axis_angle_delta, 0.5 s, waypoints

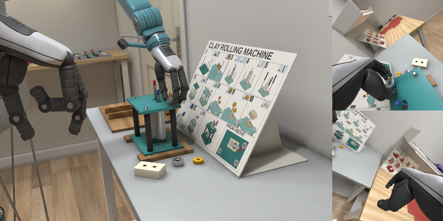R 448 -303 263, 0 0 -100, 97 26 0, 24, tips 15 19 125, 15 74 125, 6 43 74. L 492 217 153, 0 0 -100, -74 67 0, 34, tips 15 -23 124, 24 -71 126, 7 -71 125. Base. Camera 668 -664 393, -20 93 -29, 98 19 -8

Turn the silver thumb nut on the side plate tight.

right position: 0.0 0.0 0.0; gripper: 2.5; thumb: 0.0 0.0 0.0; index: 0.0 0.0 0.0; middle: 0.0 0.1 0.0
left position: 0.0 0.0 0.0; rotation: 0.01 0.00 1.00 42.6; gripper: 3.3; thumb: 0.0 0.0 0.0; index: 0.0 0.0 0.0; middle: 0.0 0.0 0.0
base: 0.0 0.0 0.0
